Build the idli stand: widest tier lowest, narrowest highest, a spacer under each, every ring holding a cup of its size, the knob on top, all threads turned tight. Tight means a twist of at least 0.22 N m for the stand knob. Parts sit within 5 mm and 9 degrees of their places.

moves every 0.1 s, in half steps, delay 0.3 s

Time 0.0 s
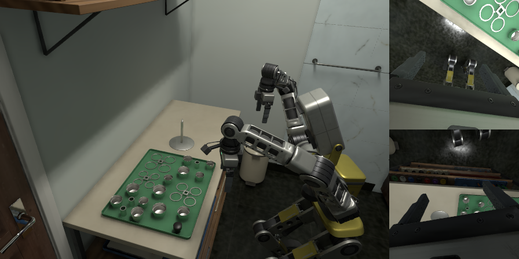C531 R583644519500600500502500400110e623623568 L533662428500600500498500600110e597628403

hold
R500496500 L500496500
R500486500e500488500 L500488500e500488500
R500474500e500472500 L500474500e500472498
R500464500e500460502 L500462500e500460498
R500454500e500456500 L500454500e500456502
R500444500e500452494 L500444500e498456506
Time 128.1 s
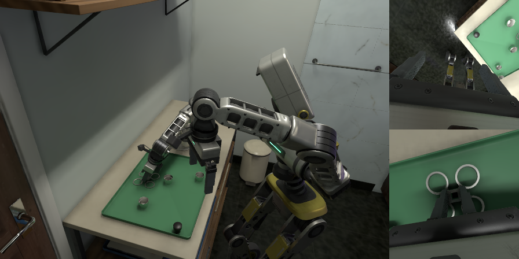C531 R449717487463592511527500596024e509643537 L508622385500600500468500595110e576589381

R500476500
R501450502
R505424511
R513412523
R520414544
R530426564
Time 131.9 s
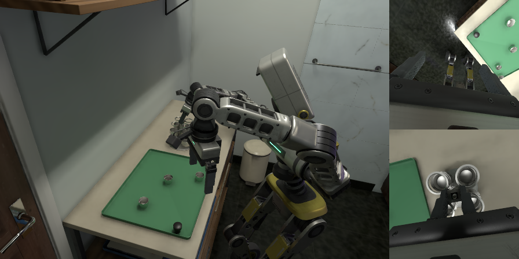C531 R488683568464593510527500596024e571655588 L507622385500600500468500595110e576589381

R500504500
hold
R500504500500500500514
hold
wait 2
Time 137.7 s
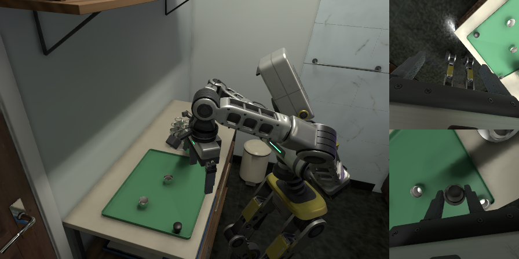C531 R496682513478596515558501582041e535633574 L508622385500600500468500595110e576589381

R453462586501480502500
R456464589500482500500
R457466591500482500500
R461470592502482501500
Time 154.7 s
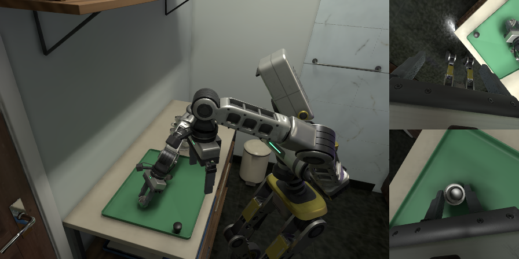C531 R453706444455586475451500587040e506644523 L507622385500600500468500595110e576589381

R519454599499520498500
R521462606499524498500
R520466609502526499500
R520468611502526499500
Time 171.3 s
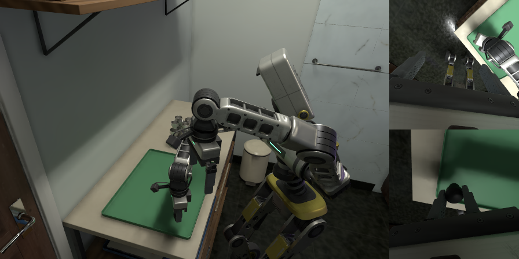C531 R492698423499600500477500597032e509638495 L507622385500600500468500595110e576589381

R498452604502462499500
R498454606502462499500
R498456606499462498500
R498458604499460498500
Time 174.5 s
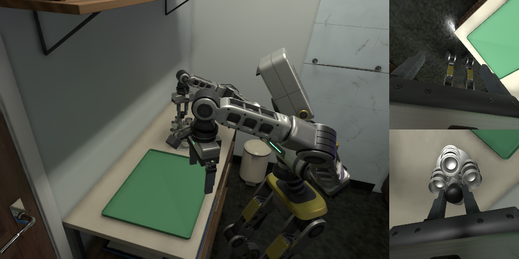C531 R489672568500600500413500450032e553646585 L507622385500600500468500595110e576589381

R500504500
R501508502
R501510502
R500510500
R500510500
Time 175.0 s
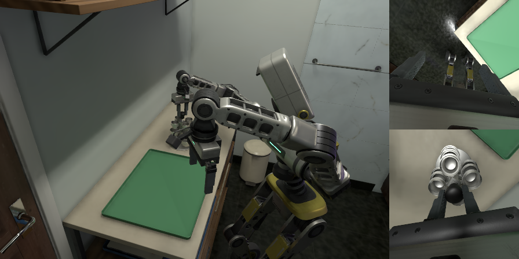C531 R489673568500600500413500450032e554646585 L508622385500600500468500595110e576589381

R500510500
R500508500
R500506500
hold
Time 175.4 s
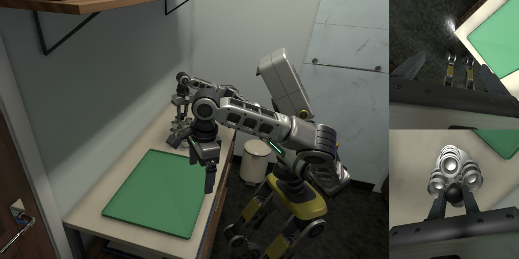C531 R489675568500600500413500450032e554647585 L507622385500600500468500595110e576589381

hold
hold
R500504500
R500506500500502500500
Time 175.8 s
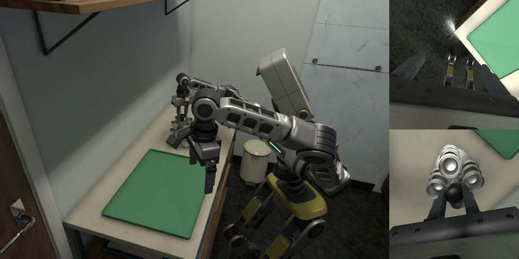C531 R489676568500600500413500450032e554648585 L507622385500600500468500595110e576589381

R500506500500516500500
R501504502500534500500
R501504502500566500500e503494503
R501504502500594500500
R500504500500606500500
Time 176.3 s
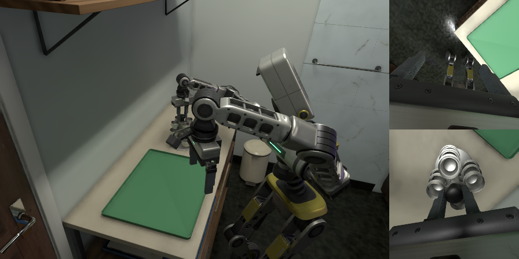C531 R489677568500600500410500457032e554648585 L508622385500600500468500595110e576589381

R498504501500608500500
R499504502500610500500
R501504502500610500500
R501504502500610500500
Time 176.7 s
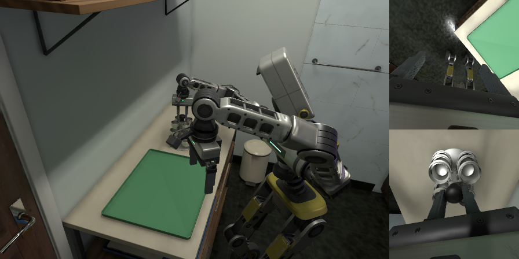C531 R489677568500600500402500522032e555646585 L508622385500600500468500595110e576588381

R501504502500610500500
R499504502500610500500
R499504502500610500500
R499504502500610500500
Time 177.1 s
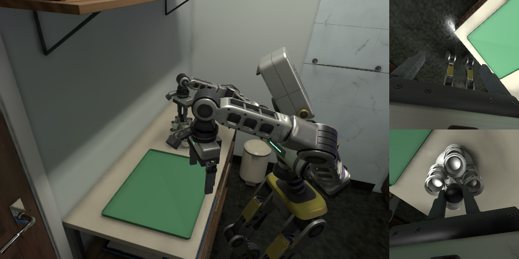C531 R489677568500600500447500585032e555646585 L508622385500600500468500595110e576588381

R501504502500610500500
R501504502500610500500e500506500
R501504502500610500500
R499504502500610500500
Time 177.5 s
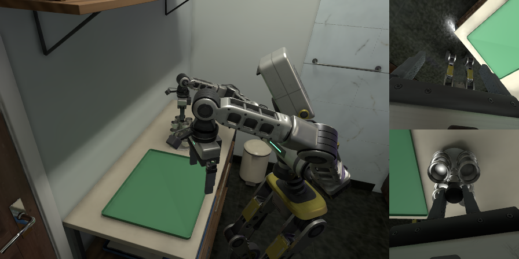C531 R489677568500600500523500597032e555646585 L508622385500600500468500595110e576588381

R499504502500610500500
R501504502500612500500
R501504502500612500500
R501504502499610498500
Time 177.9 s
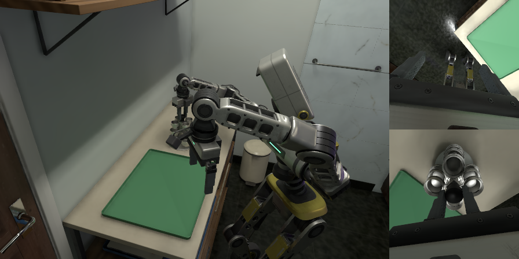C531 R489677568500600500586500551032e555646585 L508622385500600500468500595110e576589381

R501504502499610498500
R501504502500610500500e498506499 Le500498500
R501504502500604500500
R501504502500580500500
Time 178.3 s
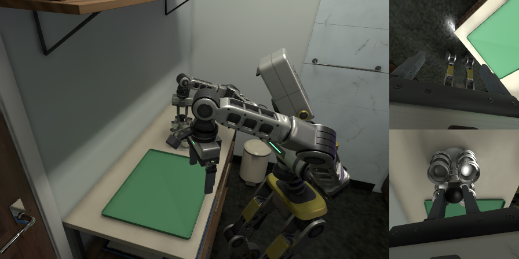C531 R489677568500600500597500474032e555646585 L508622385500600500468500595110e576589381

R501504502500552500500
R501504502500528500500
hold
hold
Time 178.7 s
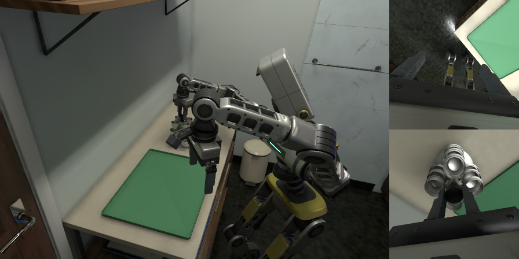C531 R489677568500600500561500421032e555647585 L508622385500600500468500595110e576589381

R501504502500500500514
hold
hold
hold
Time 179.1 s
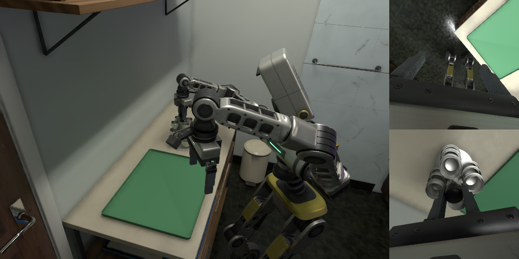C531 R489677568500600500554500416032e555647585 L508622385500600500468500595110e576589381

R499498498500496500500
R499498498500484500500
R500496500500466500500
R500498500500434500500
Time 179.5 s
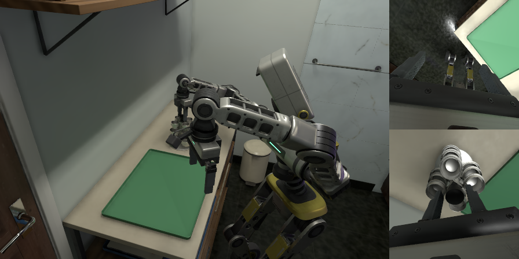C531 R489678568500600500554500416046e555647585 L508622385500600500468500595110e576589381

R500498500500408500500
R500500500500394500500
R498500501500392500500
R500502500500390500500
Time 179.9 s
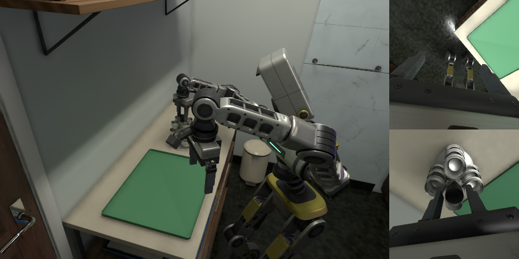C531 R489677568500600500580500440046e555646585 L508622385500600500468500595110e576589381

R500500500500390500500
R500500500500392500500
R500500500500392500500e498506499 Le499500498
R500500500500392500500
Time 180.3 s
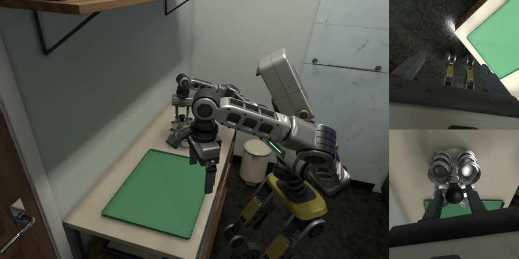C531 R489677568500600500599500516046e555646585 L507622385500600500468500595110e576589381

R500498500500390500500
R500502500500390500500
R500500500500390500500
R500500500500390500500
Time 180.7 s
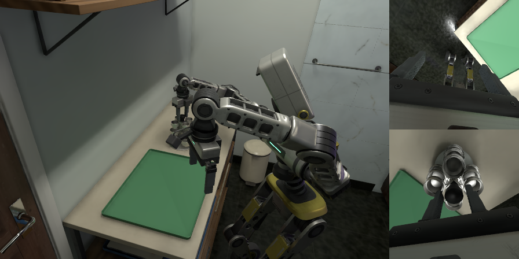C531 R489677568500600500558500581046e555646585 L507622385500600500468500595110e576589381

R500500500500392500500
R500500500500392500500
R500500500498392501500
R500500500500390500500
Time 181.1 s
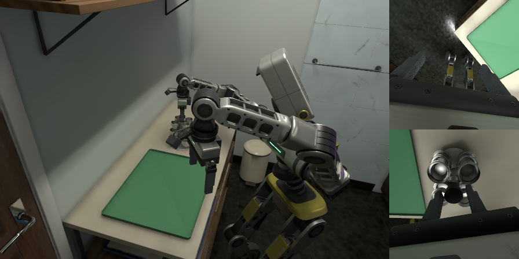C531 R489677568500600500481500598046e555646585 L508622385500600500468500595110e576589381

R500500500500390500500e498506499 Le502500499
R500500500500392500500
R500500500498392501500
R500502500500392500500
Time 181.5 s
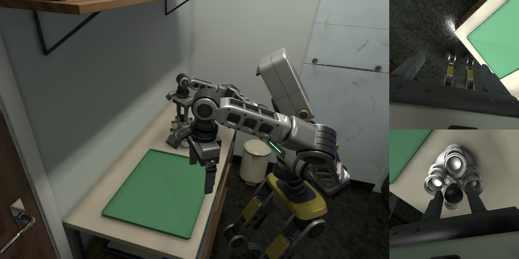C531 R489677568500600500417500555046e555646585 L508622385500600500468500595110e576589381

R500500500500390500500
R500500500500390500500
R500500500500392500500
R500500500500392500500
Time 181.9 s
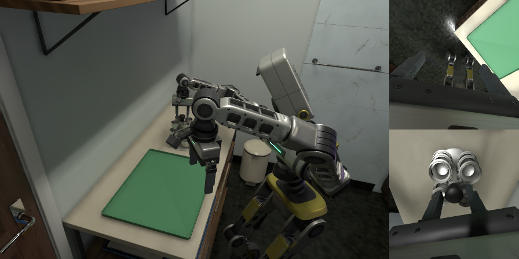C531 R489677568500600500402500479046e555646585 L508622385500600500468500595110e576589381

R500500500500396500500
R500498500500422500500
R500500500500452500500
R500500500500478500500
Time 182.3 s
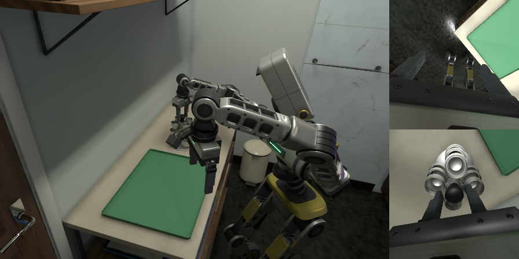C531 R489677568500600500447500415046e555646585 L507622385500600500468500595110e576589381

hold
R500500500500500500500
R500500500500500500477
hold
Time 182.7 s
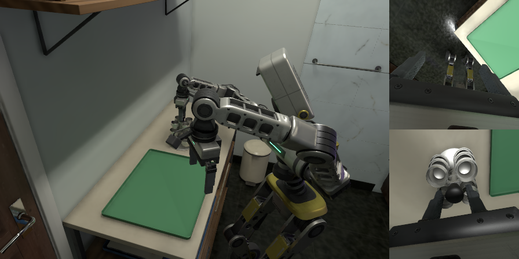C531 R489677568500600500476500403046e555646585 L507622385500600500468500595110e576589381

hold
hold
hold
hold
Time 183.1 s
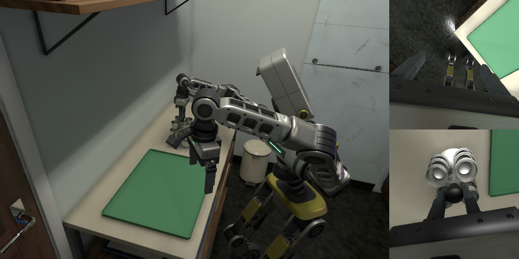C531 R489677568500600500476500403033e555646585 L507622385500600500468500595110e576589381

R501502502500516500500
R501504502500536500500
R500504500500566500500
R500504500500592500500
R500504500500606500500
R501504502500610500500
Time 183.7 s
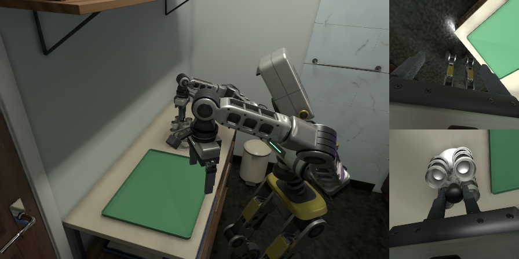C531 R489677568500600500459500409033e555646585 L508622385500600500468500595110e576589381

R500504500500610500500
R500504500500610500500
R500504500500610500500
R500504500500610500500
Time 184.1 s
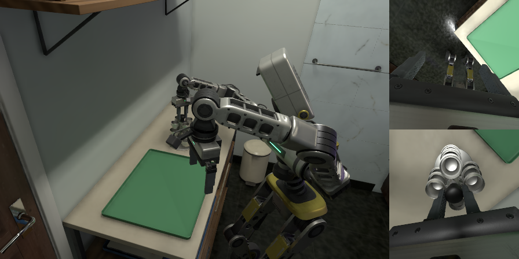C531 R489677568500600500407500463033e555646586 L508622385500600500468500595110e576589381

R500504500500610500500
R500504500500608500500
R498504501500608500500
R498504501500610500500e498506499 Le500500500
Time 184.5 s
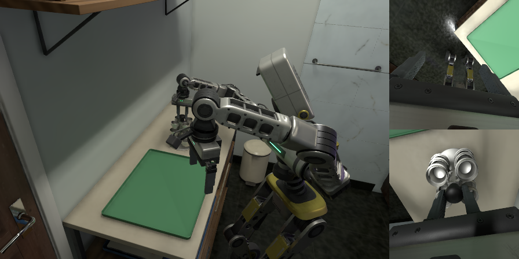C531 R489677568500600500409500541033e556645586 L508622385500600500468500595110e576589381

R498504501500610500500
R498504501500610500500
R498504501500610500500
R499504502500610500500
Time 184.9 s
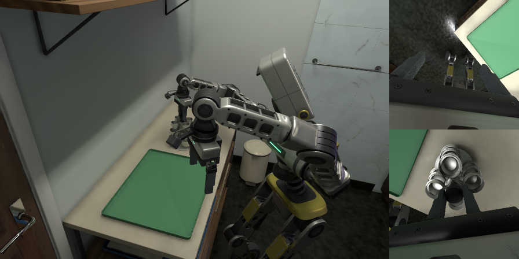C531 R489677568500600500465500594033e555646585 L508622385500600500468500595110e576589381

R499504502500610500500
R499504502500610500500
R498504501500610500500
R499504502500610500500
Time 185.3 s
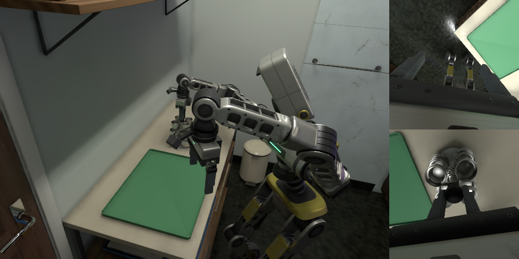C531 R489677568500600500542500591033e555646585 L508622385500600500468500595110e576589381

R499504502500610500500
R499504502500610500500
R499504502500610500500
R499504502500610500500e500508500 Le500500500
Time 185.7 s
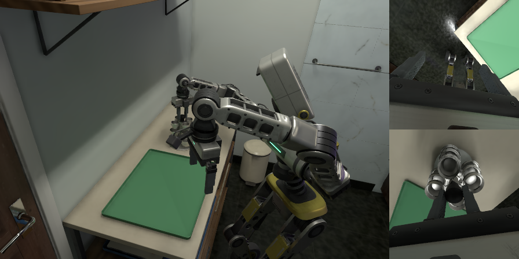C531 R489677568500600500594500533033e555645585 L508622385500600500468500595110e576589381

R501504502500610500500
R501504502500606500500
R501504502500582500500
R501504502500554500500
